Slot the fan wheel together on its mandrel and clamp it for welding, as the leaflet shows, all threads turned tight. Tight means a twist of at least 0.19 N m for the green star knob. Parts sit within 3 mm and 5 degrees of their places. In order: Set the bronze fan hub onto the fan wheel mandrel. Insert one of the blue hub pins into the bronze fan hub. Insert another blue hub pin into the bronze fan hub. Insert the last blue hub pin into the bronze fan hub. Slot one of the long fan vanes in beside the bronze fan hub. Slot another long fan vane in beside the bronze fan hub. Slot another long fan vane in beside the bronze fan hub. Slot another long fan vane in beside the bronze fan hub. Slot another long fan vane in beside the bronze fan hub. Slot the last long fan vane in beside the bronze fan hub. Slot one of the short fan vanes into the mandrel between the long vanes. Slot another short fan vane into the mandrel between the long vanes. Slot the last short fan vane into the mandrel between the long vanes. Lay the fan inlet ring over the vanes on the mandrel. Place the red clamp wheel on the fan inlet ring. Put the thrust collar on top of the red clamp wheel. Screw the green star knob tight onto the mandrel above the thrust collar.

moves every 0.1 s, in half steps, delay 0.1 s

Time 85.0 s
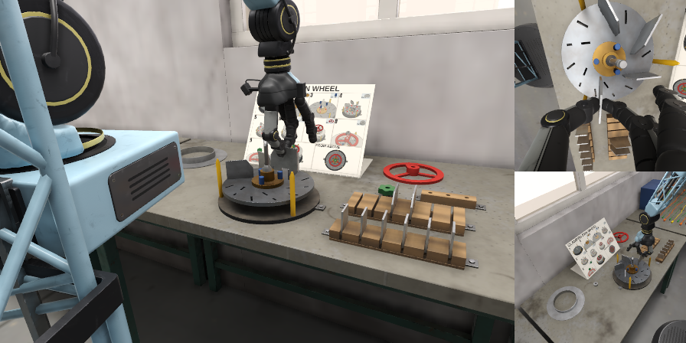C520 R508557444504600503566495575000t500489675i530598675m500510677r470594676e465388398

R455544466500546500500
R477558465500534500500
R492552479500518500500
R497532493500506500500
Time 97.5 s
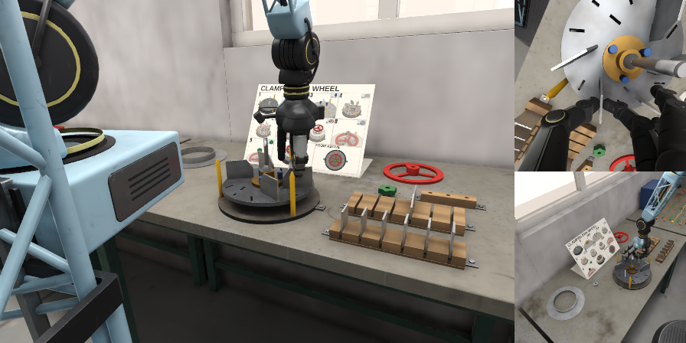C520 R520573449500600506495494600002t500488675i530594676m500513678r470608670e490401401

Rt500496500m500503500
Rt500496500m500503500
Rm500503500
Rt500497500i500514493r500508494
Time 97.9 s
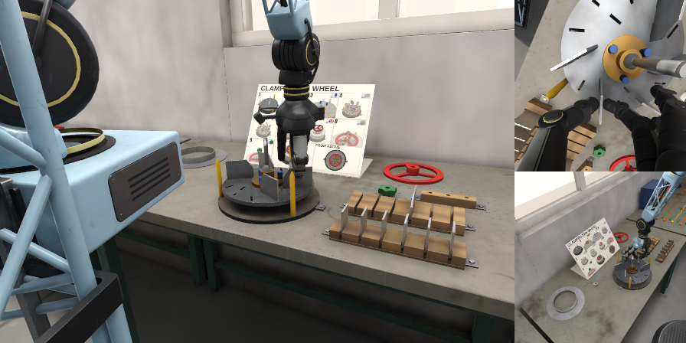C520 R520573449500600506495494600007t500485675i530594676m500515677r470607671e490401401

R500494500t500497501i500517491m500501501r500512491
R500482500i500517490m500501501r500509493
R504470498i500516489r500514489
R512462496500498500500i500514489
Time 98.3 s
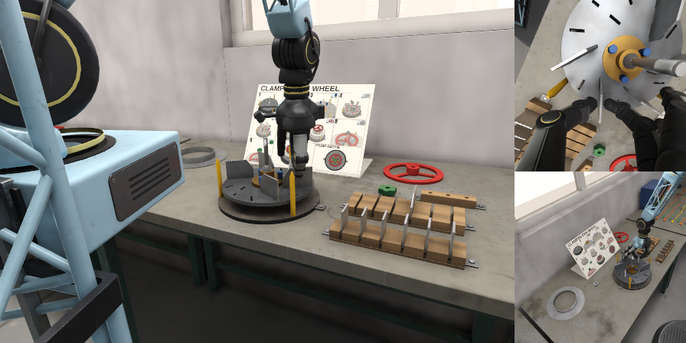C520 R520571450500600506495494600011t500482676i530611668m500517678r470613667e489399399

R535462488500490500500i500511491
R563468477498480499500t500499500i500507495
R589480467498470499500r500503497
R604496462497462501500
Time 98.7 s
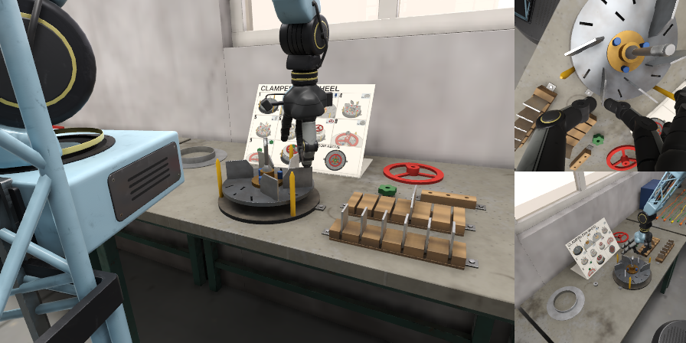C520 R529563446500600506485494599012t500481676i530624657m500517678r470623658e492397391

R611508459497456501500
R612516457497454498500r500503497
R611518459497450498500
R609520458497448498500
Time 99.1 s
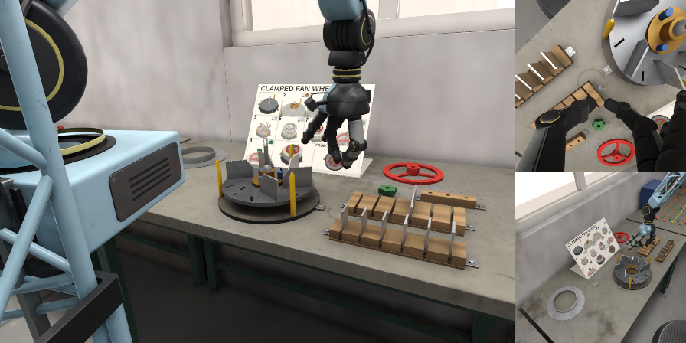C520 R551565438498600503455496589013t500481676i530624657m500517678r470622659e508404383

R609524458498444496500
R607530457498442496500
R596532460498444496500
R582532468498454496500
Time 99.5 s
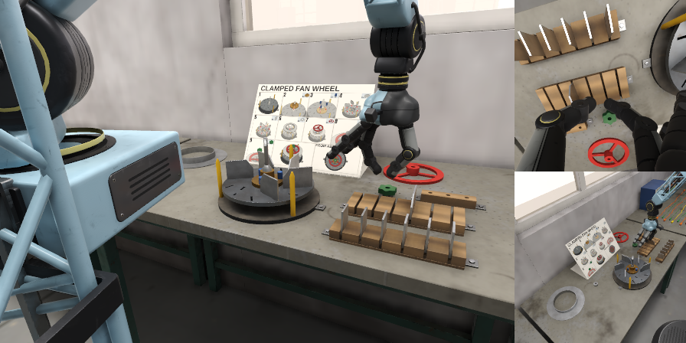C520 R573570429498600501423498564013t500481676i530624657m500517678r470622659e522415374

R557532478500470496500
R529534490499484497500
R512536496
R501532498
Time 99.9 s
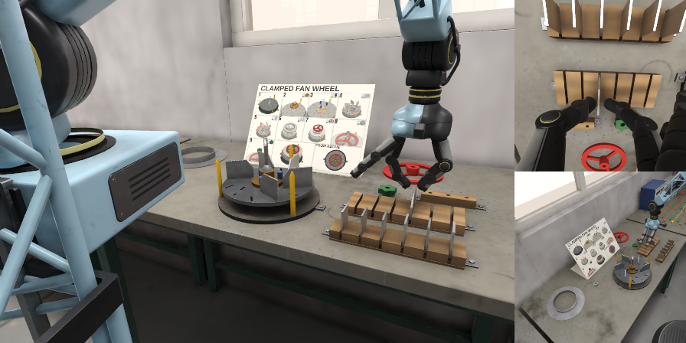C520 R584577425499600500412499548013t500481676i530624657m500517678r470622659e529422372

R500522500
hold
hold
hold
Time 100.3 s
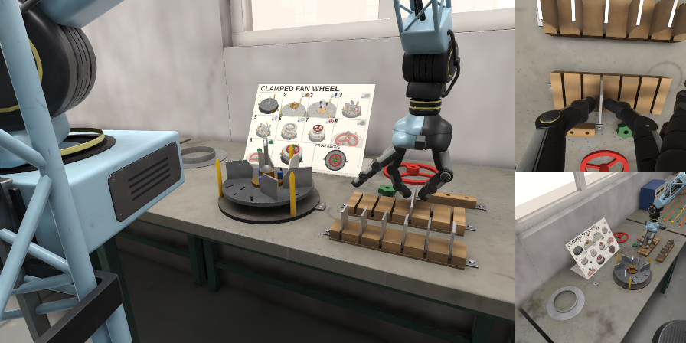C520 R584581425500600500412500548013t500481676i530624657m500517678r470622659e530424373

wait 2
Rt500502500m500499500r500502498
Rt500505500m500495500
hold
Rt500505500m500495500r500503497
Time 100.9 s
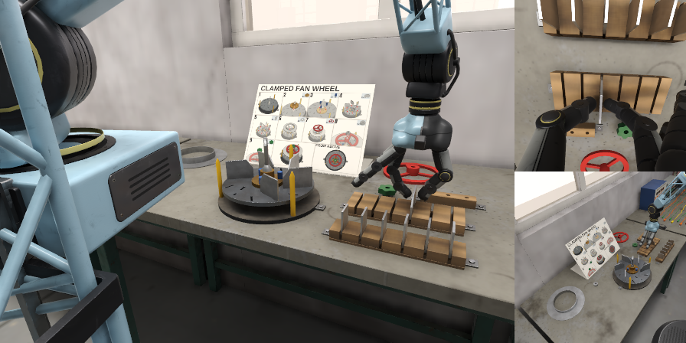C520 R584581425500600500412500548008t500483676i530624657m500515678r470621660e530423373

Rt500505500m500495500
Rt500505500m500495500
Rt500501500m500499500
Rt500507496i500497502m500488494r500502498
